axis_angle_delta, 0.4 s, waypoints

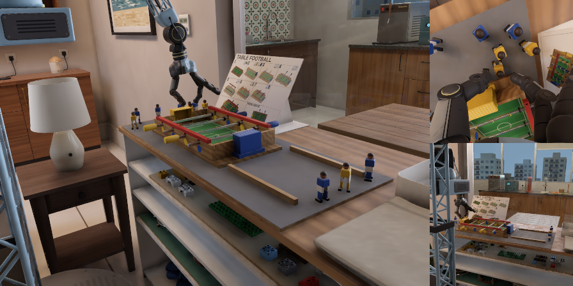R 675 300 99, 13 -4 -99, 93 -33 14, 34, tips 0 -31 176, 30 125 157, 0 27 178, -30 123 159. Base. Camera 53 -1098 420, 44 84 -32, 88 -48 -6

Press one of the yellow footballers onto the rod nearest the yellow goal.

position: -0.1 0.0 -3.0; rotation: -0.28 0.01 0.96 0.8; gripper: 3.4; thumb: 0.0 0.1 0.0; index: 0.0 0.1 -0.1; middle: 0.0 0.0 0.0; ring: 0.0 0.2 -0.2
base: 0.0 0.0 0.0
